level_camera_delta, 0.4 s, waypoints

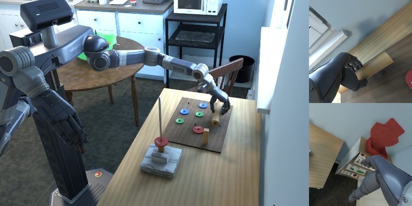R -263 505 606, 0 100 0, 84 0 -54, 96, tips 15 -12 123, 21 106 124, 4 106 125, -13 107 122, -28 104 102. L 302 872 1189, -1 100 -2, -94 0 35, 32, tips 15 -22 124, 21 -69 126, 4 -69 126, -13 -70 121, -27 -65 109. Base. Camera 933, -2 56 83, 100 4 0

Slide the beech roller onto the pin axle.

R499500500500500500500 L423377425457499516485t501482496i500510498m500506498r500501500l500500500 B500500500
